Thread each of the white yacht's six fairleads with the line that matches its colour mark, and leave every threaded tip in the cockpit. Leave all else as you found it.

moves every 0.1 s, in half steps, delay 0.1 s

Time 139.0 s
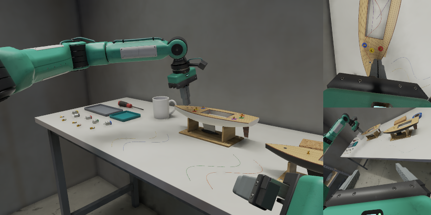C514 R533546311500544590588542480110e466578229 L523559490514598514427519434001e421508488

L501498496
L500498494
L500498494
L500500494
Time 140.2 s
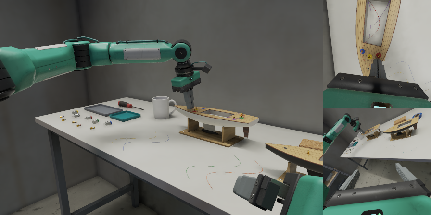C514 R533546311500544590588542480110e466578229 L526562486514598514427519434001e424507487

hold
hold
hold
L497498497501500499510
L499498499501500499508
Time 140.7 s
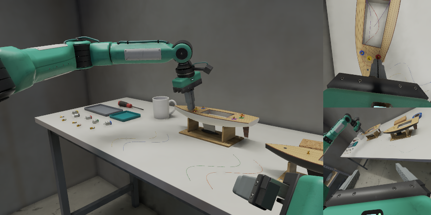C514 R533546311500544590588542480110e466578229 L526562485514598513427519434001e425507487

hold
hold
L499494496
L500484494
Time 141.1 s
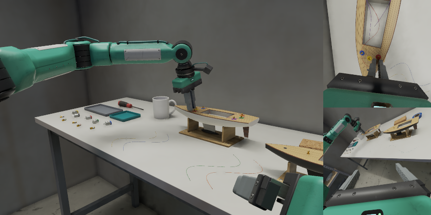C514 R533546311500544590588542480110e466578229 L526562485514598514428520434008e424507487

L503476492
L501482493
L500492497
hold
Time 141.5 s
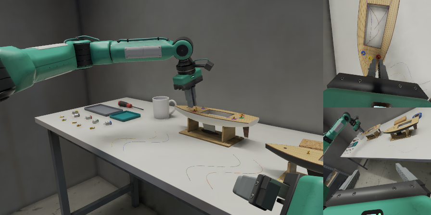C514 R533546311500544590588542480110e466578229 L527559484514598514428520434008e425506487

hold
L509502489493494501500
L519506479489490503500
L520510478491492503500
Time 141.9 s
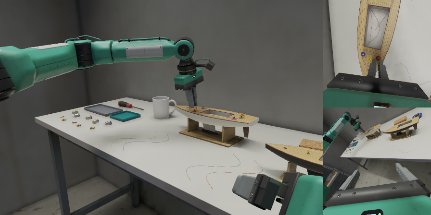C514 R533546311500544590588542480110e466578229 L529560483513598511429517431008e426506486

L513512485494494503500
L506512492
L500510497
L496506499
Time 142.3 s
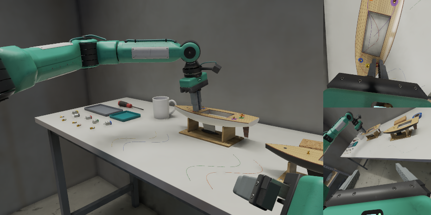C514 R533546311500544590588542480110e466578229 L531563480511599508432513428008e431506485

hold
hold
L499500499500500500497
hold
hold
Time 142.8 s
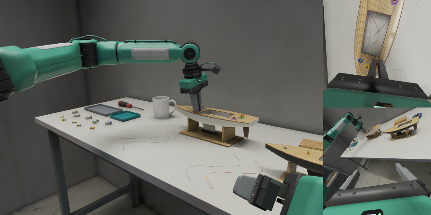C514 R533546311500544590588542480110e466578229 L531564480511599508432513428004e431506485

L497498500
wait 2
L500498497
L509492489
L520486478
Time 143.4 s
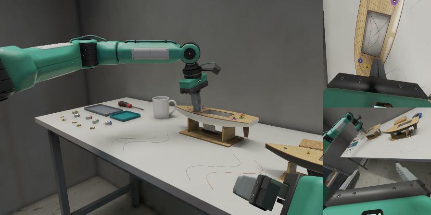C514 R533546311500544590588542480110e466578229 L531564480511599508432513428001e431506485

L541488471504504493500
L557494466506508486500
L557504469506508486500
L547514473506506489500e537494483
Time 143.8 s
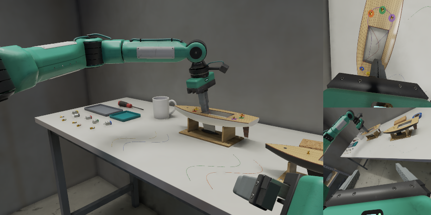C514 R533546311500544590588542480110e466578229 L540563475516598509430518431001e437505482

L531522478504504493500
L519522482
L507514490
hold
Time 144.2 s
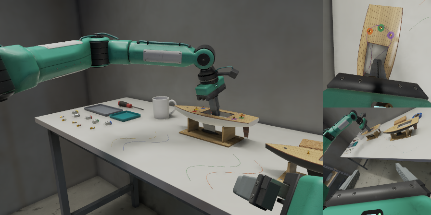C514 R533546311500544590588542480110e466578229 L547567470521597511429523433001e443505480

hold
L497496497
hold
hold
L499498499500500500508
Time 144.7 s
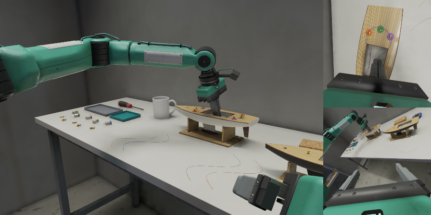C514 R533546311500544590588542480110e466578229 L548568470522597511429524433001e443505480

hold
hold
hold
L497482497
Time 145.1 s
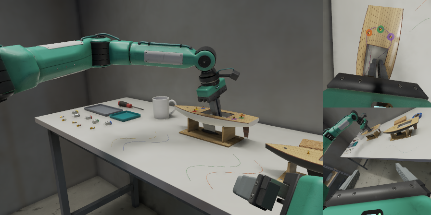C514 R533546311500544590588542480110e466578229 L548568470522597511429523433007e443505480

L496456496
L483442477500500497500
L462450445500500494500
L448464422500500492500
